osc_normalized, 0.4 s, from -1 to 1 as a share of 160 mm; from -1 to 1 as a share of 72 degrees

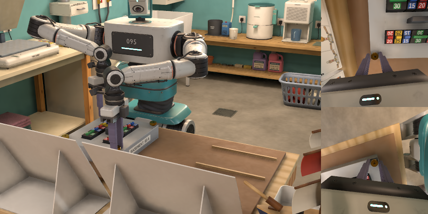R 289 -51 84, 0 0 -100, -91 42 0, 34. L 557 178 84, 0 0 -100, -99 -13 0, 35. Base. Camera 1746 979 749, -83 -44 -34, -46 89 -1

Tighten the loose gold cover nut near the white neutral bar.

[-0.001, 0.000, 0.003, 0.000, 0.000, 0.715, 0.46, 0.000, -0.001, 0.003, 0.002, -0.006, 0.717, 0.46, 0.000, 0.000, 0.000]
